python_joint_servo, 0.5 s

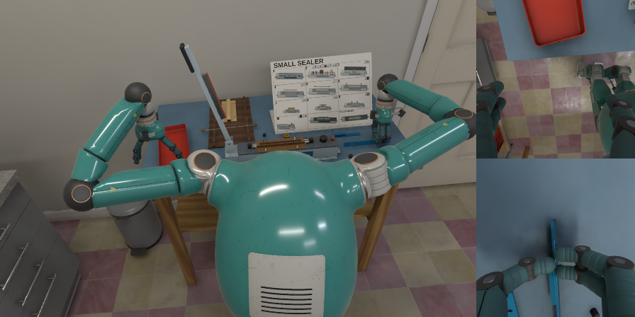R joints 102 92 -69 99 105 -98 -156, 468 -387 11, -20 -1 -98, -97 -13 20, 0, tips 0 -9 128, 12 7 130, -12 7 130. L joints 127 147 -55 137 -45 115 -60, 183 404 173, 0 0 -100, 0 -100 0, 126, tips 0 75 145, 12 -74 147, -12 -74 147. Torso joints 356. Base. Camera -554 28 826, 74 11 -66, 8 -99 -8
right.servo_j([1.782, 1.605, -1.209, 1.723, 1.835, -1.710, -2.718])
right.gripper.move(0.000)
right.move_thumb(0.000, -0.009, 0.128)
right.move_index(0.012, 0.007, 0.130)
right.move_middle(-0.012, 0.007, 0.130)
left.servo_j([2.223, 2.558, -0.967, 2.390, -0.790, 2.012, -1.048])
left.gripper.move(0.126)
left.move_thumb(0.000, 0.075, 0.145)
left.move_index(0.012, -0.074, 0.147)
left.move_middle(-0.012, -0.074, 0.147)
torso.move(0.356)
base.move(0.000, 0.000, 0.000)

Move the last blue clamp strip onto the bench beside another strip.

right.servo_j([1.770, 1.639, -1.196, 1.756, 1.839, -1.664, -2.717])
right.move_thumb(0.000, -0.004, 0.126)
right.move_index(0.012, 0.004, 0.128)
right.move_middle(-0.012, 0.003, 0.128)
left.servo_j([2.224, 2.558, -0.966, 2.390, -0.789, 2.013, -1.048])
